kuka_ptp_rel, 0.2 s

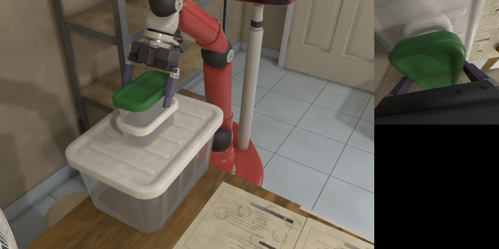R joints 13 1 -30 54 2 98 -2, 362 -272 305, 34 -30 -89, 65 76 0, 110. Torso joints 180. Camera 1093 -298 761, -79 14 -60, 17 98 -1

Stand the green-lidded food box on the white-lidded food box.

PTP_REL {A1 0.03, A2 -0.12, A3 0.00, A4 -0.75, A5 -0.04, A6 0.85, A7 -0.03}
